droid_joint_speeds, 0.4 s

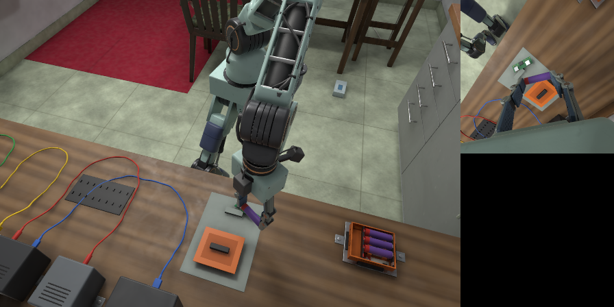R joints -59 36 -43 92 26 62 31, 489 254 963, 1 0 -100, 37 93 0, 64. Torso joints 327. Base. Camera 807 365 1582, -55 -30 -78, -48 88 1

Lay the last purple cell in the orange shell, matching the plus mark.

[-0.21, 0.23, 0.21, -0.44, 0.00, 0.15, 0.08, 0.60, 0.001, 0.000, 0.000, 0.000]
